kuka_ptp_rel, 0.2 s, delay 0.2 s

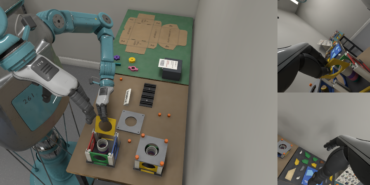R joints 120 31 -61 103 86 -115 68, 413 -138 592, 0 0 -100, 100 0 0, 96, tips 15 -12 123, 21 106 124, 4 106 125. L joints 28 64 -61 130 62 -15 -23, 340 95 180, 31 -43 -85, -24 83 -50, 0, tips 15 -37 124, 22 -51 126, 5 -53 124. Torso joints 389. Base. Camera 663 -356 997, -23 61 -76, 92 39 3

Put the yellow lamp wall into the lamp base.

L: PTP_REL {A1 -6.19, A2 0.31, A3 4.92, A4 1.77, A5 -7.76, A6 -0.24, A7 4.58}
L: GRIP(0.0)
